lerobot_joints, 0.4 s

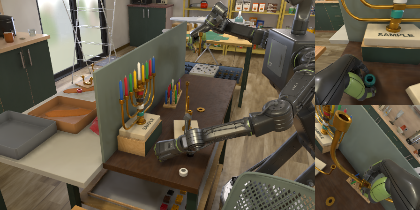R joints 98 44 -66 118 -108 103 -111, 454 -159 1170, -1 0 -100, 100 -4 0, 15, tips 15 31 124, 24 60 125, 5 60 125, -10 43 56, -22 42 51. L joints 63 44 -80 51 123 -33 -10, 639 287 842, 0 -56 -83, -100 0 0, 25, tips 15 -19 125, 15 -74 126, 6 -44 74, -9 -40 66, -21 -39 59. Torso joints 450. Base. Camera 692 1225 1542, -2 -89 -45, -100 2 0
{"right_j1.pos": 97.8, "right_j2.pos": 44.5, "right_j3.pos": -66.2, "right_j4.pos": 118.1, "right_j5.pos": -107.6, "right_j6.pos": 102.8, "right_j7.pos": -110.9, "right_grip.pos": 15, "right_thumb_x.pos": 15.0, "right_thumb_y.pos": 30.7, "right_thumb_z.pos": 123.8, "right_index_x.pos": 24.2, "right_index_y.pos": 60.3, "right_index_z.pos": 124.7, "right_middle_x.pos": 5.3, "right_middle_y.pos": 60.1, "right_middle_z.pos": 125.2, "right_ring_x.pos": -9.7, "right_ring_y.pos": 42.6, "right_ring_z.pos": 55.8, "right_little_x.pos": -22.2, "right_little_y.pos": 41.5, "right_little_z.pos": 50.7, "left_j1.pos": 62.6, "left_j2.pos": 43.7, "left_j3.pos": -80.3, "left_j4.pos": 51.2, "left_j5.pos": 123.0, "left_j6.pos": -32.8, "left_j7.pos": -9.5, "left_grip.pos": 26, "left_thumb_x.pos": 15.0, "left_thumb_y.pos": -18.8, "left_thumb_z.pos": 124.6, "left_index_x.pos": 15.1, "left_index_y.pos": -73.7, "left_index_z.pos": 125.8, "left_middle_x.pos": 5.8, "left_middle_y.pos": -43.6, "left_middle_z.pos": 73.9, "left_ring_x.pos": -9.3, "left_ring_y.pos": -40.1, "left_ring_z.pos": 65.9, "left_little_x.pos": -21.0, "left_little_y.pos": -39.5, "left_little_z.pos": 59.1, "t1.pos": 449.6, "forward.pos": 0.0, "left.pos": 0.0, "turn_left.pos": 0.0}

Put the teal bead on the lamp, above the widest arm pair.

{"right_j1.pos": 97.8, "right_j2.pos": 44.5, "right_j3.pos": -66.2, "right_j4.pos": 118.0, "right_j5.pos": -107.5, "right_j6.pos": 102.9, "right_j7.pos": -111.0, "right_grip.pos": 0, "right_thumb_x.pos": 18.6, "right_thumb_y.pos": 62.6, "right_thumb_z.pos": 109.9, "right_index_x.pos": 21.0, "right_index_y.pos": 45.6, "right_index_z.pos": 118.5, "right_middle_x.pos": 5.0, "right_middle_y.pos": 45.6, "right_middle_z.pos": 118.1, "right_ring_x.pos": -9.8, "right_ring_y.pos": 42.8, "right_ring_z.pos": 55.6, "right_little_x.pos": -21.9, "right_little_y.pos": 41.5, "right_little_z.pos": 50.6, "left_j1.pos": 61.6, "left_j2.pos": 43.1, "left_j3.pos": -79.5, "left_j4.pos": 50.1, "left_j5.pos": 123.4, "left_j6.pos": -32.8, "left_j7.pos": -10.8, "left_grip.pos": 2, "left_thumb_x.pos": 15.1, "left_thumb_y.pos": -27.0, "left_thumb_z.pos": 124.1, "left_index_x.pos": 15.6, "left_index_y.pos": -61.9, "left_index_z.pos": 124.1, "left_middle_x.pos": 6.2, "left_middle_y.pos": -43.7, "left_middle_z.pos": 73.4, "left_ring_x.pos": -10.0, "left_ring_y.pos": -40.4, "left_ring_z.pos": 65.7, "left_little_x.pos": -20.8, "left_little_y.pos": -39.7, "left_little_z.pos": 58.6, "t1.pos": 449.6, "forward.pos": 0.1, "left.pos": -0.1, "turn_left.pos": 0.0}
